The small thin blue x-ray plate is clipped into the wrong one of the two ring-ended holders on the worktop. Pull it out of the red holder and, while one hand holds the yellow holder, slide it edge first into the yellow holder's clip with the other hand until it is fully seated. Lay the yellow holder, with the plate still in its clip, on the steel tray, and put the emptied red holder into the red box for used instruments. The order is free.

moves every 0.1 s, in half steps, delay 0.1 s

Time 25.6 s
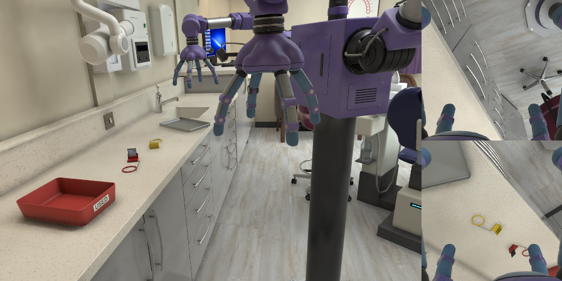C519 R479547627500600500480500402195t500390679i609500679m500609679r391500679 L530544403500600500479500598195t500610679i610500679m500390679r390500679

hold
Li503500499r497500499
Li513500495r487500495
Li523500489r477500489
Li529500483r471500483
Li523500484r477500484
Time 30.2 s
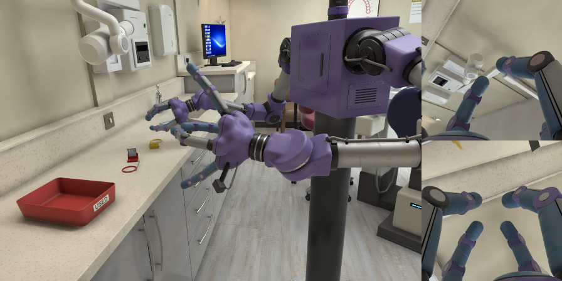C519 R427586578408533478481415451046t500467679i533500679m500533679r467500679 L481549419411486543456499410024t500523679i645500658m500479678r355500658

R450526432516500467500 L475500502557472487500
R447528429520498464500 L475498502558474485500m500499500
R448528427523496461500 L473498501556478485500
R451524430525494460500 L473500503552482485500
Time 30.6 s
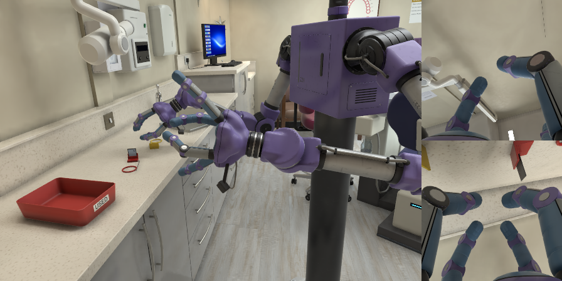C519 R417592564419556483463428441046t500467679i533500679m500533679r467500679 L476549419403482518476541412027t500524679i646500657m500477679r354500657

R454518433525492460500 L473500507550486485500
R461514439525492462500 L474498511547488484500
R473508456522492472500 L480500511536492488500
R485502473515494482500 L488498508523496492500
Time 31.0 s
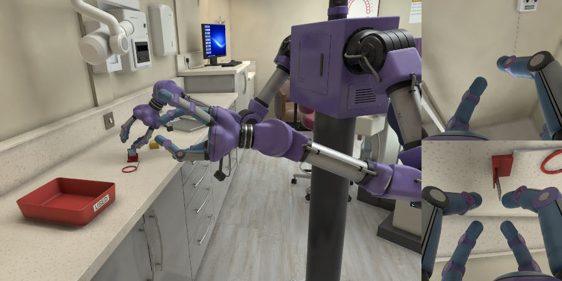C519 R408597550438578491451452427046t500467679i533500679m500533679r467500679 L470549420401489503490572431028t500524679i646500657m500476679r354500657

R494500489508498491500 L495498504
R499500496 L498500501503500497500
hold
hold
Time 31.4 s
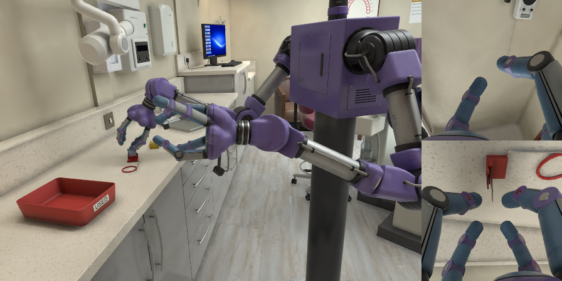C519 R407597548443582494449459424046t500467679i533500679m500533679r467500679 L469549420400491501493577437028t500524679i646500657m500476679r354500657

hold
R500508500 L494500500506498498500
R501516502 L488500502513498496500
R501530502 L475502506527496491500
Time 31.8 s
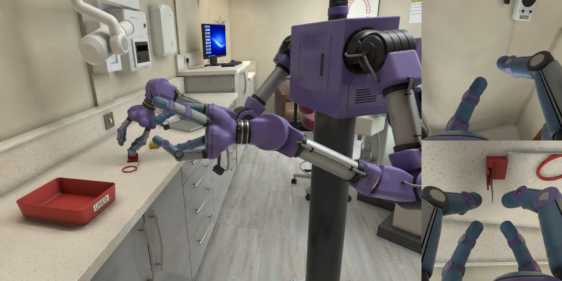C519 R407598548443582494449459424046t500467679i533500679m500533679r467500679 L468549420400492500494579439028t500524679i646500657m500476679r354500657

R501538502500500500500 L464502512539494485500
R499538504 L449502523550496479500
R501532502 L441504532555496475500
R501522502 L434504541556498473500
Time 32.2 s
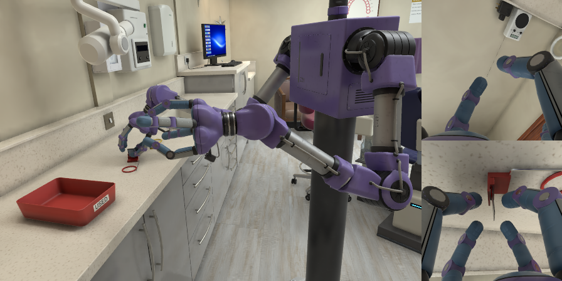C519 R407606548443582494449459424046t500467679i533500679m500533679r467500679 L459550423400504497505594465028t500524679i646500657m500476679r354500657

R501512502t500502499m500499500r501500500 L430502549556498471500
R500504500t500505498i495500498m500495498r505500498 L425502552554498467500
R499504498t500505500i496500500m500496500r504500500 L422502558553498463500
R500504500m500496500r504500500 L422500564553496461500
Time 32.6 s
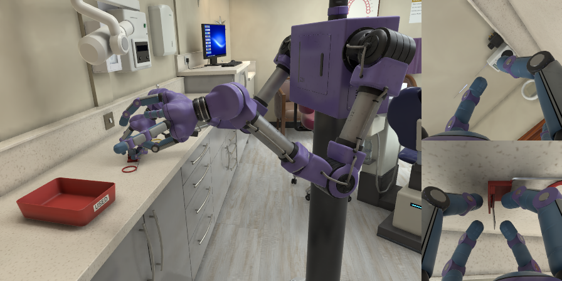C519 R407608548443582495449459424041t500470678i531500678m500530678r470500678 L444552434404526502526596506028t500524679i646500657m500476679r354500657

R500504500t500503501i492500501m500492501r508500501 L423500568550494460500
R500504500t500505500i496500500m500496500r504500500 L425498571547492457500
R500504500t500511500i491500500m500491500r509500500 L425496573544490456500
Rt500502499i497500499m500497499r503500499 L431494578542486454500
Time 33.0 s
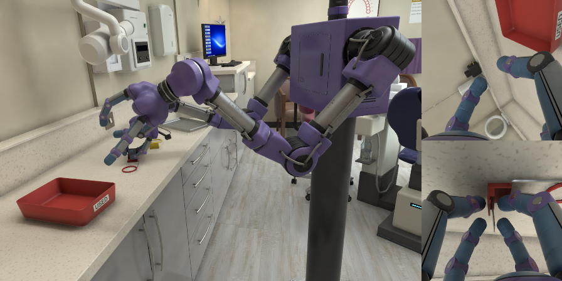C519 R407609548443582495449459424029t500476679i525500679m500525679r475500679 L428553449415551512551576540028t500524679i646500657m500476679r354500657

Rt500504498i492500497m500492497r508500497 L437494582541484453500
Rt500504500i495500500m500495500r505500500 L444494584537482454500
R500500500500498500500t500503501i497500501m500497501r503500501 L452494583534478455500
R500498500500494500500t500503501i498500502m500498502r502500502 L462492582530476456500
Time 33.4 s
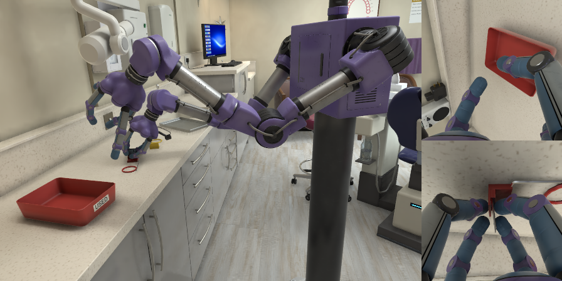C519 R407609548443582494449459424016t500482679i518500678m500518678r482500678 L415553467434572520564540565028t500524679i646500657m500476679r354500657

R503498501500490500500t500501499i499499499m500499499r501500499 L470492580527474460500
R503498503500482500500t500504497i495499496m500495496r505500496 L480492574522474463500
R505498503499474498500t500505496i493499495m500493495r507500495 L489492569518474466500
R505498503499466498500i495499497m500496498r504500498 L494494552514478472500
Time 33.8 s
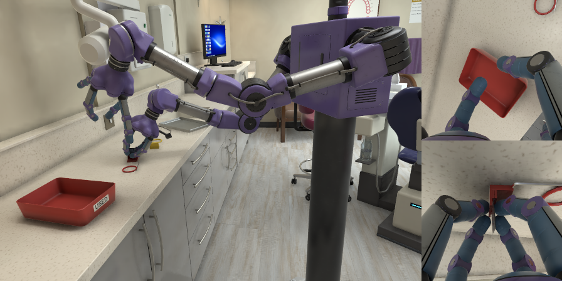C519 R408609549444582489457460419011t500483678i516501677m500514676r486500676 L411551484453585524557509581028t500524679i646500657m500476679r354500657

R508498504500458500500m500498499r502500499 L498496532509484482500
R510500505500454500500t500503499i497498499m500498499r502501499 L501498516506492492500
R510502505497454499500
R508502506497454499500i496498498
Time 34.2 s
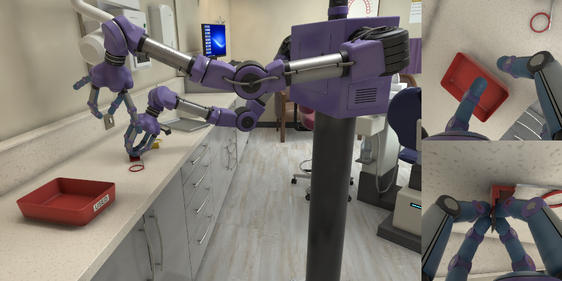C519 R410609549450582473483460410009t500485677i515502676m500513676r487499676 L411551491461589525549497587028t500524679i646500657m500476679r354500657

R508500506500454500500r503501499
R508498506500452500500i496497498m499497499
R508498504499452498500
R508500506499454498500
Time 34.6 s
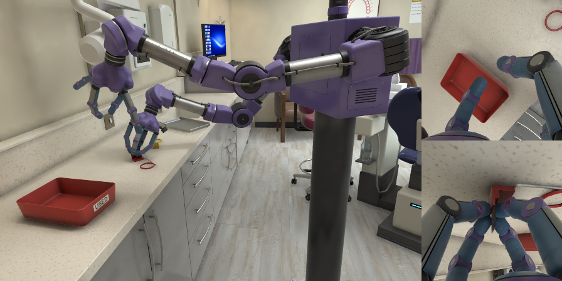C519 R412609549462582458514460409008t500485677i514502676m500513676r487500676 L411551490461589525549497587028t500524679i646500657m500476679r354500657

R508500506500454500500t500503498
R508500506500454500500
R508500506499454498500
R508500506499456498500r503502498
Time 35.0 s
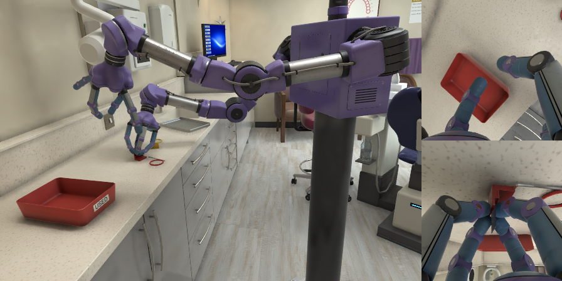C519 R415609550478582447544460419008t500485677i514502676m500512676r487499676 L411551490461589525549497587028t500524679i646500657m500476679r354500657

R508500506500456500500
R508500506500454500500i496496498
R508500506500454500500t500503499
R508500506500458500500
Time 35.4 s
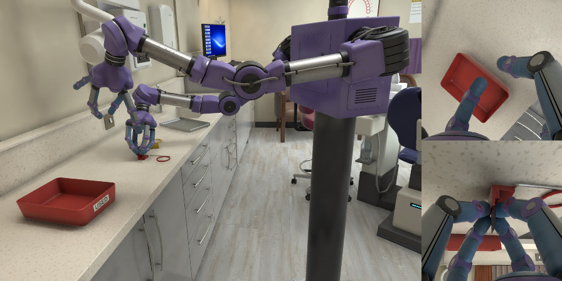C519 R417609551497582443568460439008t500485677i514502676m500512676r487500676 L411551490461589525549497587028t500524679i646500657m500476679r354500657

R508500504500462500500
R507502502500470500500
R506502500502478499500
R504502501502486499500
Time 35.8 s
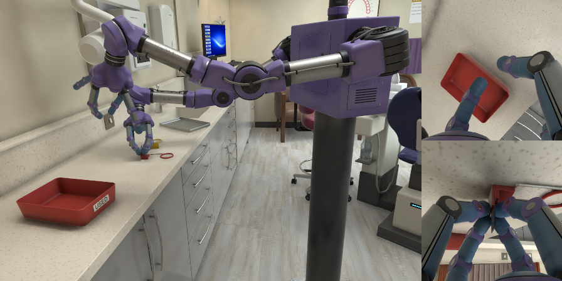C519 R419609552512582443581459458008t500485678i514502676m500512676r487500676 L411551490461589525549497587028t500524679i646500657m500476679r354500657

hold
Rt500502499i498498499m500499499r501501499
R501498502500500500500t500499500i501500500m500501500r499500500
R500496500t500497500i503500500m500503500r497500500
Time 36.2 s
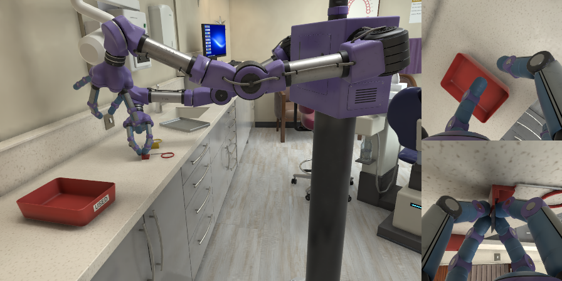C519 R420609552514582444583459461008t500485678i514502676m500513676r487500676 L411551491461589525549497587028t500524679i646500657m500476679r354500657

R500494500t500495500i505500500m500504500r495500500
R500494500t500488500i513499501m500513501r487500501
Rt500486501i514499502m500516502r484500502
Ri512499502m500514503r486500503
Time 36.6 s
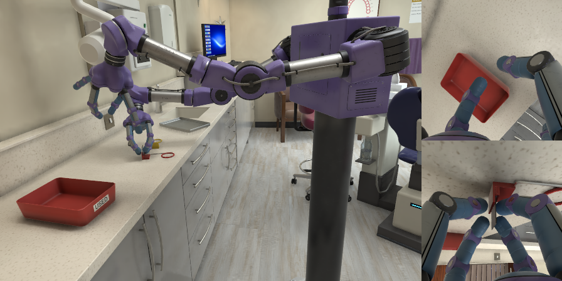C519 R420608552514582444583459462025t500476678i522501677m500520676r479500676 L411551490461589525549497587028t500524679i646500657m500476679r354500657

Ri507499502m500509502
Ri504499501
R500498500t500499500
R498490501r499500500
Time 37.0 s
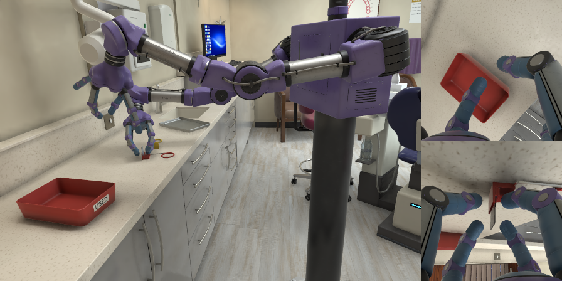C519 R420608552514582444583459462044t500468679i532500679m500532678r469500679 L411551490461589525549497587028t500524679i646500657m500476679r354500657

R498482501m500501500
R500468500500502500500
R501462502502508499500t500493500i507500500m500508500r492500500
R498468507504520501500t500481500i519500500m500519500r480500500
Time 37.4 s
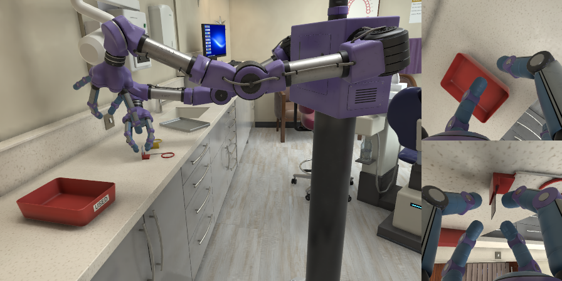C519 R420603552513582444582459460046t500467679i533500679m500533678r468500678 L411551490461589525549497587028t500524679i646500657m500476679r354500657

R497482511505532503500t500475500i525500500m500525500r475500500
R504498513506544504500
R508508512506552504500
R516510509506558506500m500504500
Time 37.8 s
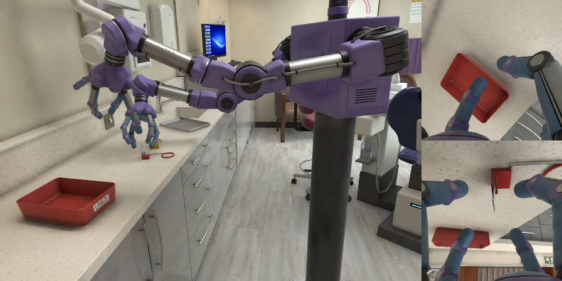C519 R419600554497585447570464438094t500442679i556500679m500556679r444500679 L411551490461589525549497587028t500524679i646500657m500476679r354500657

R523506507505560509500
R532502502499562511500
R538498500496562512500
R544496500491562511500
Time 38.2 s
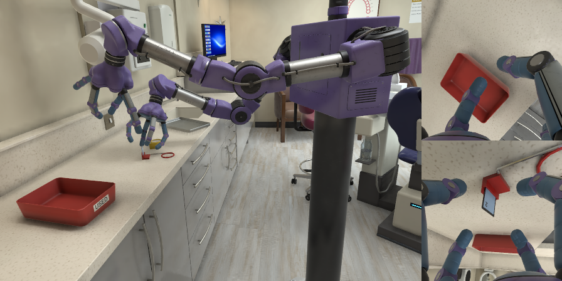C519 R424601556469585457537469412098t500441679i558500679m500558679r442500679 L411551490461589525549497587028t500524679i646500657m500476679r354500657

R549494501489562512500
R554496503485562511500
R554494505482560510500
R553492508482554510500
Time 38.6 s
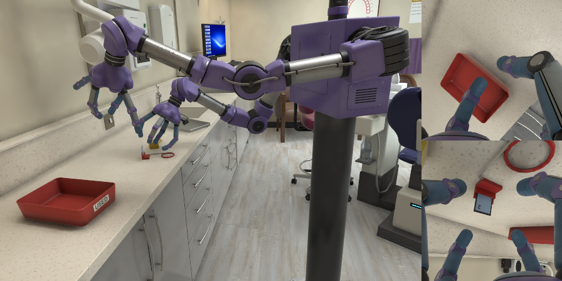C519 R434599557444578470497462407098t500441679i559500679m500558679r442500679 L411551490461589525549497587028t500524679i646500657m500476679r354500657

R548492511482548508500
R535494511485536507500
R522496508491522503500
R509498503496510501500
